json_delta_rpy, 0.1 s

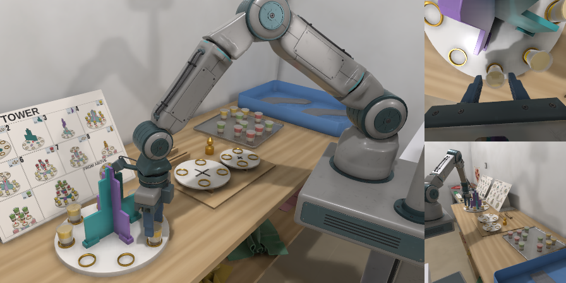R 460 390 68, 0 -1 -100, 26 -97 1, 48. Camera 30 962 630, 41 -81 -43, -88 -47 6

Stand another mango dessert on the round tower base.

{"arm": {"position": {"x": 4.6, "y": -16.1, "z": 12.4}, "rotation": {"roll": 0.0, "pitch": -0.6, "yaw": -0.9}}}
